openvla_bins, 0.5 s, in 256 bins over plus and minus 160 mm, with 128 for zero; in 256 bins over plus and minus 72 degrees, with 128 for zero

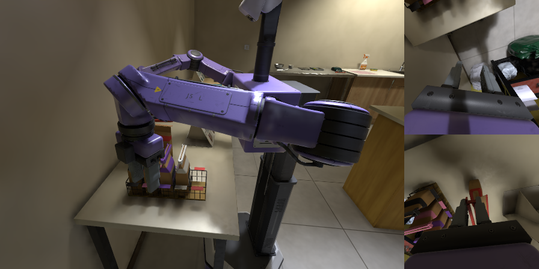R -262 -79 950, 6 89 45, 19 -46 87, 21. L -133 107 439, -2 88 47, 81 29 -50, 44. Base. Camera 1440, 2 -88 -47

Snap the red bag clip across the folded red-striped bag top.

129 137 141 128 128 127 30 128 128 128 128 128 128 120 128 128 128
